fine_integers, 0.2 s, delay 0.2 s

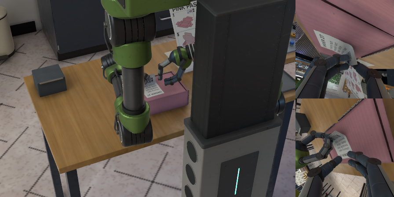R 431 -34 931, 16 55 -82, -28 -77 -57, 13, tips 0 -15 146, 12 15 147, -12 15 147. L 491 23 906, 2 -74 -67, 95 23 -23, 0, tips 0 15 146, 12 2 139, -12 4 139. Base. Camera -943 578 2009, 73 -29 -62, -38 -93 -1
43098,-3424,93079,-24955,4300,-945,1271,0,-1508,14560,1152,1485,14656,-1151,1461,14667,49088,2266,90625,14463,20310,-8933,0,0,1513,14646,1151,156,13905,-1152,375,13850,0,0,0

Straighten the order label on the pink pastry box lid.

43100,-3433,93081,-24954,4300,-944,1274,0,-1512,14594,1151,1493,14676,-1151,1469,14654,49062,2117,90309,14511,20452,-8818,0,0,1000,14561,1151,704,13523,-1152,1175,13635,-3,-2,-1
